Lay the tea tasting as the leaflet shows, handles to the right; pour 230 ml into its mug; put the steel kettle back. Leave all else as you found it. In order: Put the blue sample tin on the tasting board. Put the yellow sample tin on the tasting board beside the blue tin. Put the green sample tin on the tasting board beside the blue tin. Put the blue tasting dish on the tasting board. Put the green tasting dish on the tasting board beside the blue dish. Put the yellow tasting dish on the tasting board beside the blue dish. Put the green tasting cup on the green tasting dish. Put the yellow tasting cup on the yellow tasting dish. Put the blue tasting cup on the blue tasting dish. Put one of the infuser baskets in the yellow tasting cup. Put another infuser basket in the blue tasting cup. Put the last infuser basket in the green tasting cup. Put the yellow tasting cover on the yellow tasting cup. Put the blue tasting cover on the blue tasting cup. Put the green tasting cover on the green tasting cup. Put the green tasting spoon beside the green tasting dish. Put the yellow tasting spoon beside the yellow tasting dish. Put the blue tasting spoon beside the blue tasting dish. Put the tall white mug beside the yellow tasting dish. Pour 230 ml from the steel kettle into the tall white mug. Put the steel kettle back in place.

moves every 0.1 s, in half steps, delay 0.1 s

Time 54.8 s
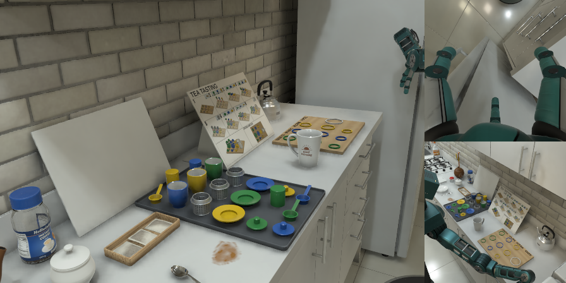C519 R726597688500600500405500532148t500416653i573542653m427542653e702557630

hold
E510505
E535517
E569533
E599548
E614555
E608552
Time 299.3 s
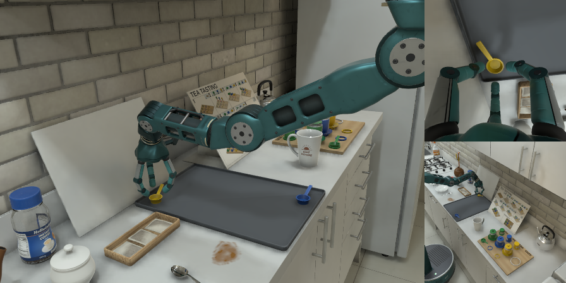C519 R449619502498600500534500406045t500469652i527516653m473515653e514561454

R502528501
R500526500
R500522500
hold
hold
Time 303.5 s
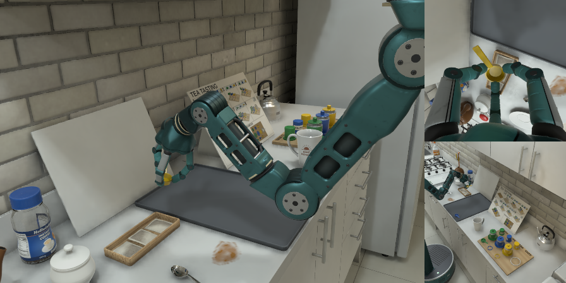C519 R461597470466593512564532430033t500475652i521512652m478512652e538592434

Ri491494496m510492495 B500500565
Ri491494496m510492495 B500500570
Ri491494496m510492495 B500500575
R501498498i491494496m509492496 B500500579
Ri491494496m509492496 B500500583
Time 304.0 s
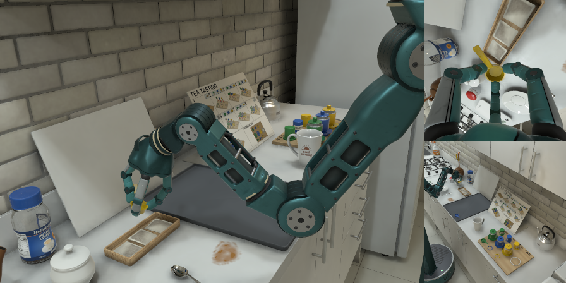C519 R451597434464593504579532448033t500475652i521512652m479512652e535592419

Ri491494496m509492495 B500500585
R499500498i491494496m509492495 B500500587
Ri491494496m509492495 B500500588
Ri491494496m509492496 B500500589
Rt500509497i491494496m509492496 B500500589
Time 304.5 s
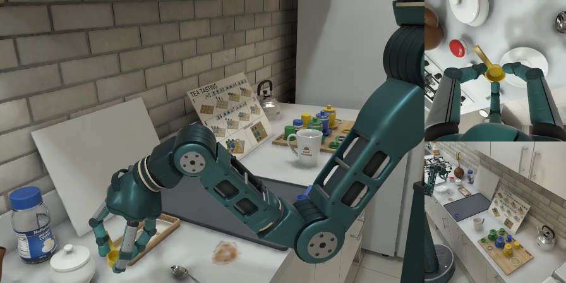C519 R451597388465593493591532474033t500475652i521512652m479512652e536592399

Ri491494496m509492496 B500500588
Ri491494496m509492496 B500500585
Ri491494496m509491496 B500500582
Ri491494496m509491496 B500500579
Ri491494496m509491496 B500500575
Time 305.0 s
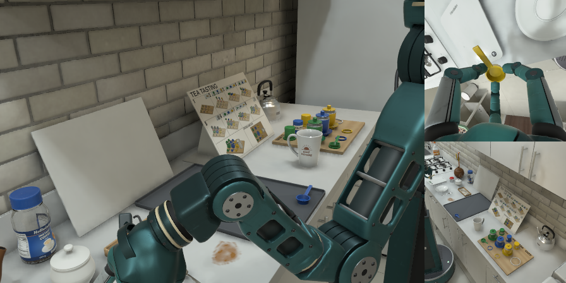C519 R466597345468593483595532503033t500475652i521512652m478512652e543592380

Ri491494496m510491495 B500500570
Ri491494496m510491495 B500500565
R500500502i491494496m509491495 B500500558
Ri491494496m509491495 B500500552
Ri491494497m509491496 B500500544
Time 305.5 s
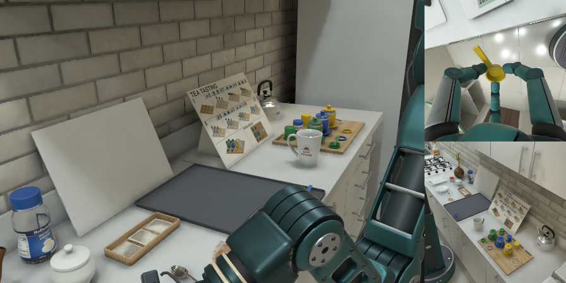C519 R485597315473593476591533525033t500475652i521512652m479512652e553592367

R498498502m509491496 B500500537
Ri491494496m509491496 B500500529
Ri491494496m509491496 B500500522
Ri491494496m509491496 B500500513
R498500502i491494496m509491496
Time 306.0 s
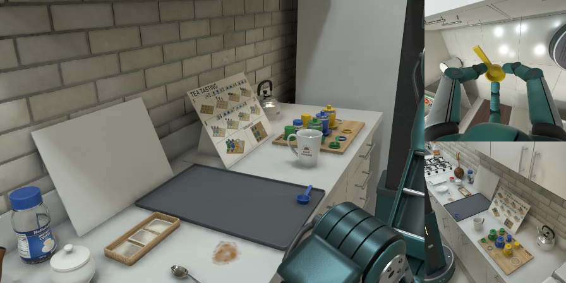C519 R497597303476593473588533535033t500475652i521512652m478512652e559592362

Ri491494496m509491496 B496500501
Ri491494496m509491496 B490500500
Ri491494496m509491496 B482500500
Ri491494496m509491495 B475500499
Ri491494496m509491495 B467500499
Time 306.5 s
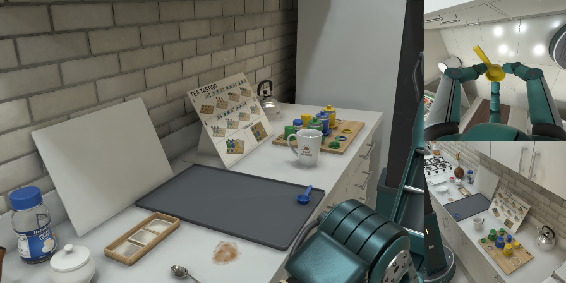C519 R499597307477593473588532535033t500475652i521512652m478513652e561592365

Ri491494496m509491495 B461500499
Ri491494496m509491496 B455500500
Ri491494496m509491496 B449500500
Ri491494496m509491496 B443500500
Ri491494496m509491495 B439500500
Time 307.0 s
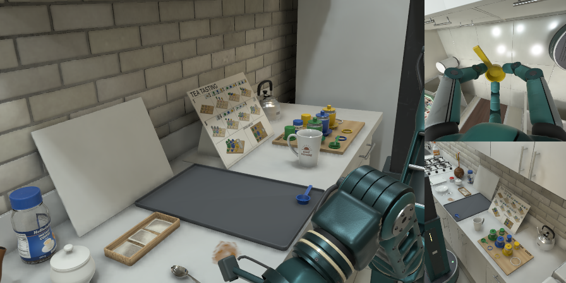C519 R510597326476593473588532535033t500475652i521512652m478512652e571592383

Ri491494496m509491495 B435500500
Ri492494496m509491495 B431500500
Ri492494496m509491496 B428500500
Rt500509496i491494496m509491496 B426500500
Ri491494496m509491496 B424500499
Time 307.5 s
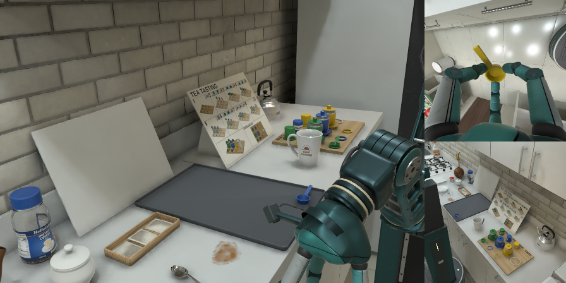C519 R528597357476593473588532535033t500475652i521512652m478512652e588592412

Ri492494496m509491495 B423500499
Ri492494496m509491495 B423500500
Ri492494496m509491495 B424500500
Ri491494496m509491496 B425500500
Ri491494497m509491496 B427500499
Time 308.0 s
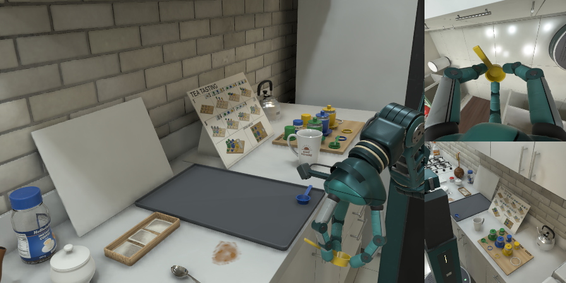C519 R547597391476593473588533535033t500475652i521512652m479512652e608592446

Ri492494497m509491496 B430500500
Ri492494497m509491496 B433500500
Ri491494496m509491496 B437500500
Ri491494496m509491496 B442500500
Ri491494496m509491495 B447500500
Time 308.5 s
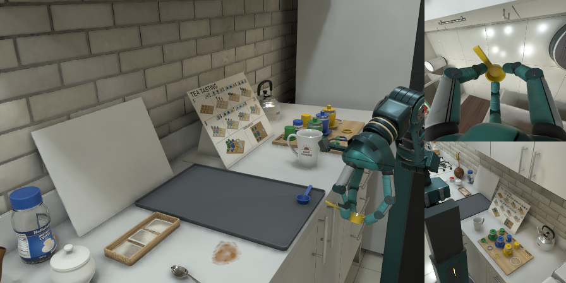C519 R565597422476593473588533535033t500475652i521512652m478512652e625592477

Ri491494496m509491495 B452500500
Ri491494496m509491495 B458500499
Ri491494496m509491496 B465500499
Ri491494496m509491496 B472500500
Ri491494496m509491496 B479500500
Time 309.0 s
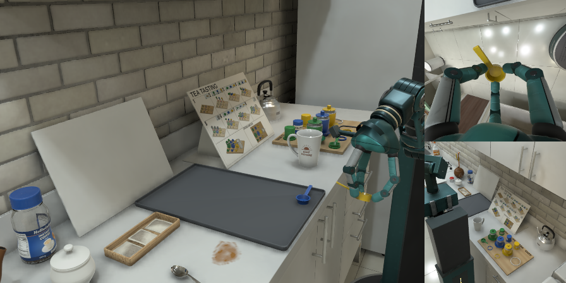C519 R575597441476593473588533535033t500475652i521512652m478512652e637592498

Ri491494496m509491496 B486500500
Ri491494496m509491495 B493500500
Ri491494496m509491495 B498500497
Ri491494496m509491495 B501500490
Ri491494496m509491496 B501500480
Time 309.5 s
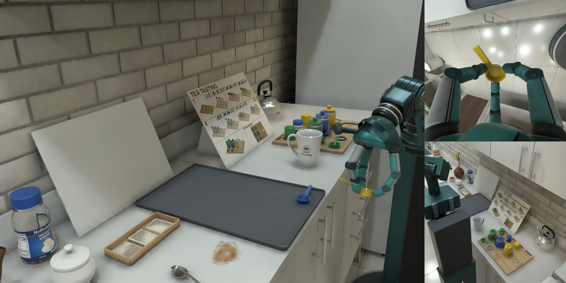C519 R577597446476593473588533534033t500475652i521512652m479512652e640592504

Ri491494496m509491496 B500500470
R499500504i491494496m509491496 B500500461
Ri491494496m509491496 B500500453
Ri491494496m509491495 B500500446
R498500500i491494496m509491495 B500500439
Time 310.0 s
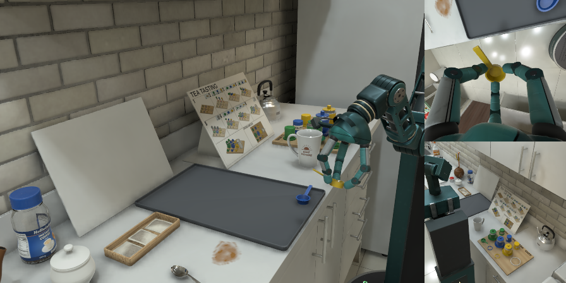C519 R564597460473593476592533523033t500475652i521512652m478513652e635592508

Ri491494496m509491495 B500500432
R498498502i491494496m509491496 B500500426
Ri491494496m509491496 B500500422
Ri491494496m509491496 B500500418
Ri491494496m509491496 B500500416
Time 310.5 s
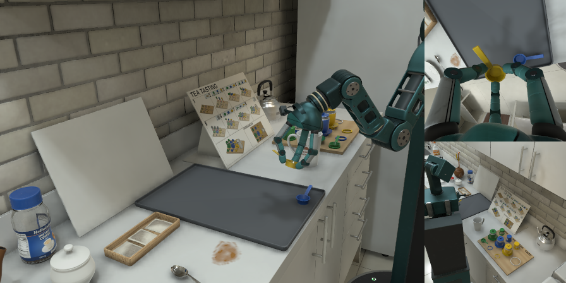C519 R544597493468593484595532499033t500475652i521512652m478512652e625592521

R500500500i492494496m509491496 B500500414
Ri492494496m509491495 B500500413
Ri492494496m509490495 B500500412
Ri492494496m509490495 B500500413
Ri492494497m509491496 B500500416
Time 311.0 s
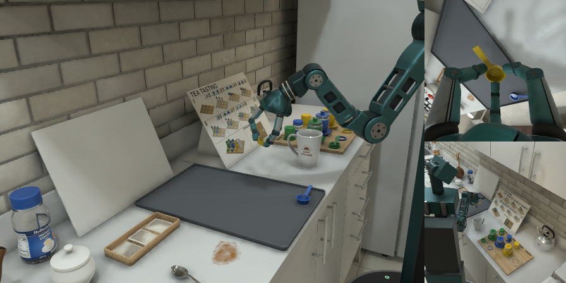C519 R531597537464593494590532470033t500475652i521512652m479512652e617592540

Ri492494497m509491496 B500500420
Ri492494497m509491496 B500500424
Ri491494496m509491495 B500500429
Ri491494496m509491495 B500500435
R501500499i491494496m509491495 B500500442
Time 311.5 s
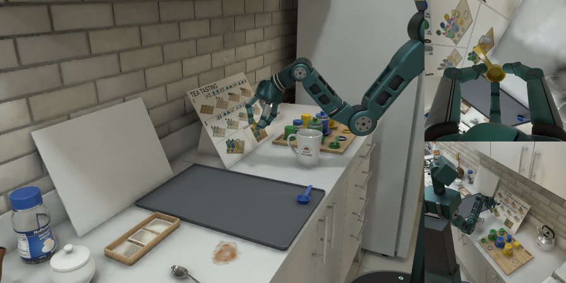C519 R532597579464593504578532447033t500475652i521512652m479512652e616592558

Ri491494496m509491496 B500500450
R500500497i491494496m509491496 B500500458
Ri491494496m509491496 B500500466
Ri491494496m509490495 B500500475
Ri491494496m509490495 B500500484
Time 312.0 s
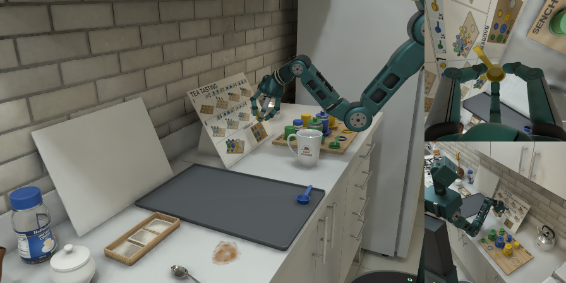C519 R538597601465593510569532435033t500475652i521512652m478512652e617592569

R499500497i492494496m509490495
Ri492494496m509491496
Ri492494496m509491496
Ri492494497m509491496
Ri492494497m509490496
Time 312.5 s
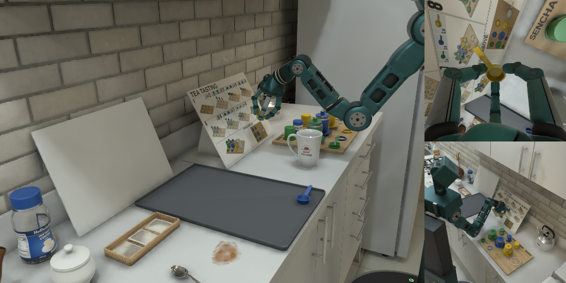C519 R539597604466593511568533434033t500475652i521512652m478512652e618592571

Ri492494497m509490496
Ri491494496m509490495
Ri491494496m509490495
Ri491494496m509490495
Rt500508497i491494496m509490495
Ri491494496m509490495
Ri492494496m509490495 E509503
Ri492494496m509490495 E533509
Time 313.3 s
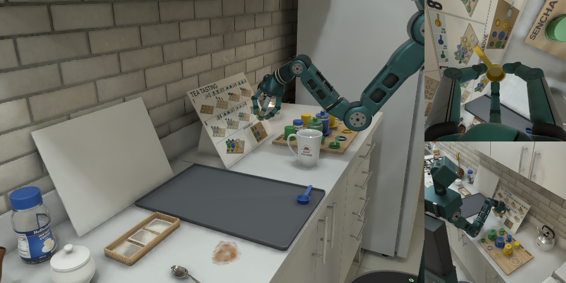C519 R539597604466593511568532434033t500475652i521512652m479512652e618592570

Ri492494497m509490496 E566517
Ri492494497m509490496 E596524
Rt500509497i492494497m509490496 E613528
Ri491494496m509490495 E609527
Ri491494496m509490495 E586521
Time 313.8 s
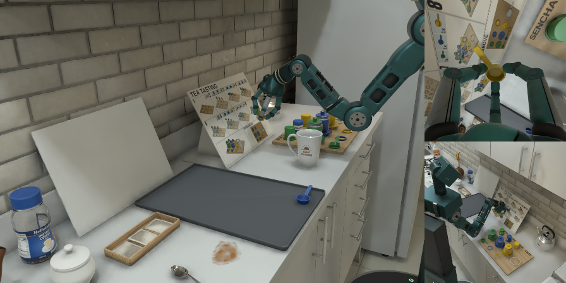C519 R539597604466593511568532434033t500475652i521512652m479512652e618592570

Ri492494496m509490495
Ri492494496m509490495
Ri492494496m509490495
Ri492494497m509490495
Ri492494497m509490495
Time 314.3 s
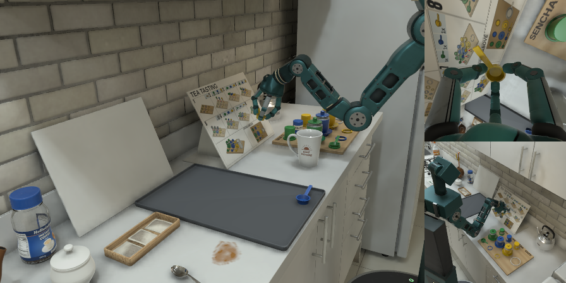C519 R539597604466593511568533434033t500475652i521512652m479512652e618592570

Ri492494497m509490495
Ri492494496m509490495
R504494500i492494496m509490495
R512482504499502498500i492494496m509490495
R530474510499504496500i492494497m509490496
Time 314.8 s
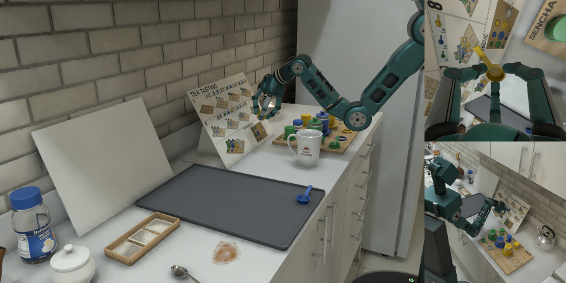C519 R540596604466593511568532434033t500475652i521512652m479512652e618592570

R561480519498510494500i492494497m509490495
R589494525496514491500i492494497m509490495
R605500532496516489500i492494497m509490495
R609500533493518488500i492494496m509490495
R609500533493520488500i492494496m509490495
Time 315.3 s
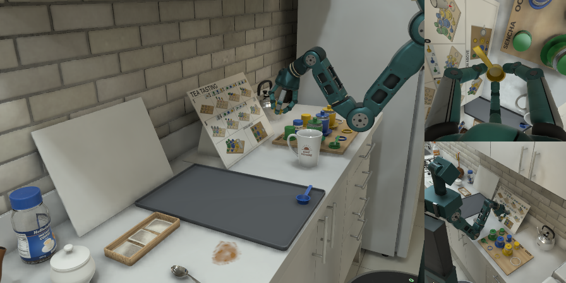C519 R559593609473596511562526426033t500475652i521512652m479512652e622594573

R607502532493522488500i492494496m509490495
R607502532493524488500i492494497m509490495
R607498538496526489500i492494497m509490495
R602490548500528494500i492494497m509490495
R595490557503530497500i492494496m509490495
